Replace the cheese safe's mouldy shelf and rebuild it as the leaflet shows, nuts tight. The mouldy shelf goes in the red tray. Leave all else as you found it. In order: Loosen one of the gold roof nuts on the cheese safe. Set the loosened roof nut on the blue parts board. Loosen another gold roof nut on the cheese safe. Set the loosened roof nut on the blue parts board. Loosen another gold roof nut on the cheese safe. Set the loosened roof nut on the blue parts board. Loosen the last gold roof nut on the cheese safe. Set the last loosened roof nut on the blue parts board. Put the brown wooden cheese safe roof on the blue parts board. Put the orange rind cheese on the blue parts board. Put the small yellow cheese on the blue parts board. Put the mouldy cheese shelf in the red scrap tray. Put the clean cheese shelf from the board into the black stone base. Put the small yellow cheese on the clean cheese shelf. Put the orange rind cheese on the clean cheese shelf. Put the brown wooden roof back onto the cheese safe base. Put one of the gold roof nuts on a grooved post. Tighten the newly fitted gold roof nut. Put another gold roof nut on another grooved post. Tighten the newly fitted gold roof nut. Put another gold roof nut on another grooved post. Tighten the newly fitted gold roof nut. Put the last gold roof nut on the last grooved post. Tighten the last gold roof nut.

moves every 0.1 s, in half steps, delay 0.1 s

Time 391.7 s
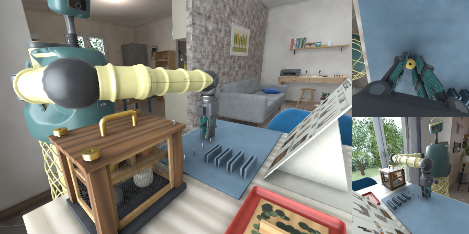C518 R533578424500600500562500422021e443510345

hold
R497468499500498500500
R496436493500494500500e493470495
R488416475500478500500e477464481
R479416455500460500500e467466471
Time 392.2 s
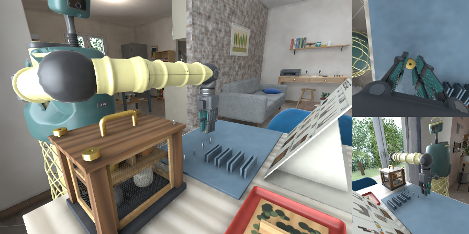C518 R532567422500600500568499427021e441505343

R471420434501446502500e454466460
R463430424499436503500e445476453
R463434420498432501500e444478454
R463434420498430501500e443480457
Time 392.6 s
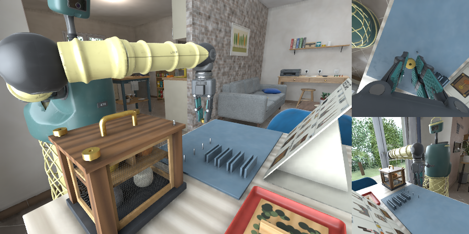C518 R524550406501600500594499465021e429499333

R464434421498430501500e445484460
R465434419498430501500e444482463
R465434419499430503500e446484466
R463434420499430503500e441468469
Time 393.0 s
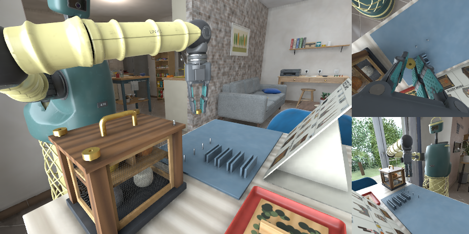C518 R516536388500600501598499518021e416495325

R462438418498430501500e436454472
R460438414498430501500e431446475
R461448412498430501500e431458475
R460460406498428501500e432476474
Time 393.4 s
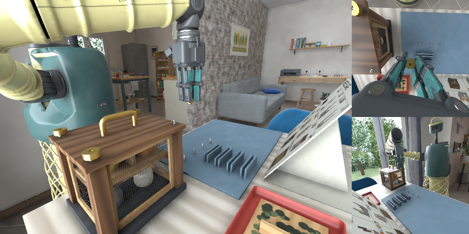C518 R508523369500600500576499565021e401485319

R458474407498428501500e432478477
R459484408498432501500
R465490423498444501500
R474498443498460501500
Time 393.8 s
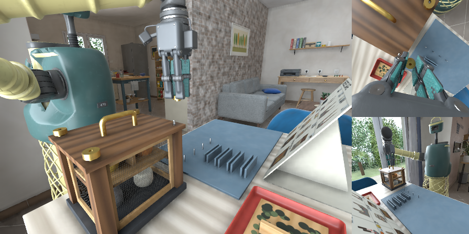C518 R500519351500600501539499592021e390483315

R488500470498478501500
hold
hold
hold
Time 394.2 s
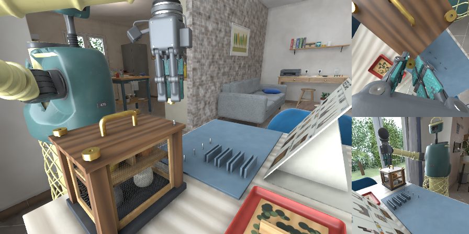C518 R497519346500600500526500597021e385484313

hold
hold
hold
R505522497
R508542493e503526494
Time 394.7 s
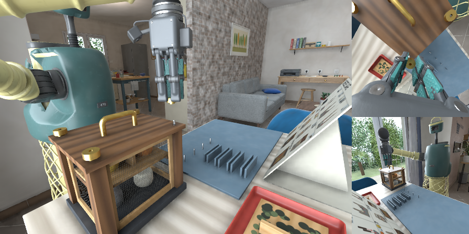C518 R498521345500600500526500597021e385485312

R508544493e503526494
R503534498
R499522503
R499516503
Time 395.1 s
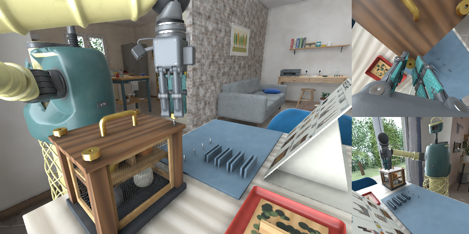C518 R498529344500600500526500597021e385489311

hold
hold
hold
hold
R502506499
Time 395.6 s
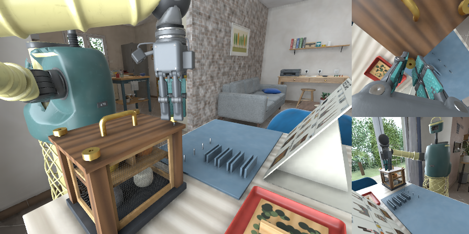C518 R498530345500600500526500597021e385489311

R502512499500506500500
R503510501500542500500e500502500
R502504499499580498500e498494501
R502504499499596498500
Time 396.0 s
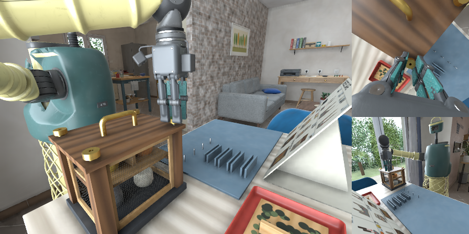C518 R498531345500600500554500584021e385489311

R502504499501600497500e497488502
R502504499501600497500
R502504499502600499500e497490502
R502504499502602499500
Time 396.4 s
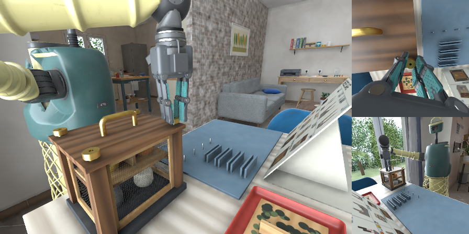C518 R498531345500600500597500524021e384486312

R503504501499600498500e497488502
R503504501499602498500
R502504499502604499500e497488502
R502504499502604499500e497492502
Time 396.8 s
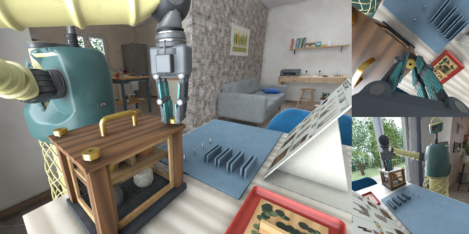C518 R498531345500600500586500450021e383482313

R502504499501604497500
R502504499499606498500e498484504
R503504501500606500500
R503504501502604499500e499484505
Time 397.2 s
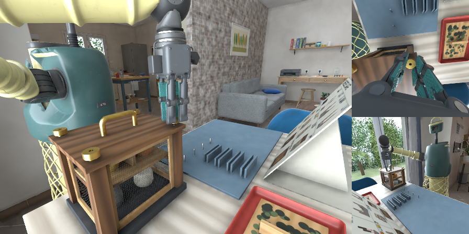C518 R498531345500600500525500403021e383479314

R502504499499604498500e498488504
R502504499500606500500
R502504499502606499500e497480506
R502504499501604497500e496486505
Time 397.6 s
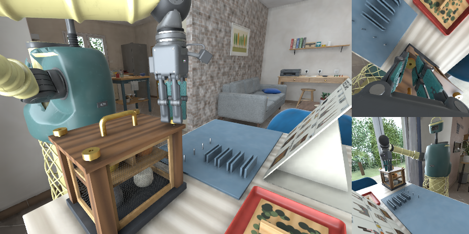C518 R498531345500600500457500410021e383476315

R502504499501604497500
R502504499501606497500e497480506
R503504501501606497500e499484505
R503504501502604499500
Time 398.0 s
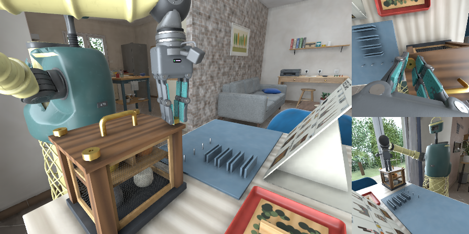C518 R498531345500600500403500477021e382471317

R503504501501606497500e498480508
R501504502499606498500
R502504499502604499500e499478510
R502504499501604497500e498480508
